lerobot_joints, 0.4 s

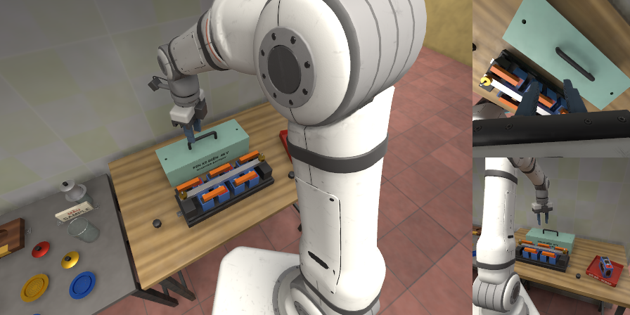R joints -44 19 102 0 59 -38, 423 345 944, 0 0 -100, 99 -15 0, 36. Torso joints 387. Base. Head 8 53. Camera -3 160 1410, 60 9 -79, 14 -99 0
{"j1.pos": -43.6, "j2.pos": 18.5, "j3.pos": 102.3, "j4.pos": -0.1, "j5.pos": 59.0, "j6.pos": -37.9, "grip.pos": 33, "t1.pos": 386.5, "forward.pos": 0.0, "left.pos": 0.0, "turn_left.pos": 0.0, "pan.pos": 8.1, "tilt.pos": 52.5}

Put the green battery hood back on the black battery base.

{"j1.pos": -40.1, "j2.pos": 23.0, "j3.pos": 96.5, "j4.pos": -0.1, "j5.pos": 60.0, "j6.pos": -82.3, "grip.pos": 33, "t1.pos": 386.5, "forward.pos": -0.1, "left.pos": 0.0, "turn_left.pos": 0.0, "pan.pos": 7.9, "tilt.pos": 52.5}
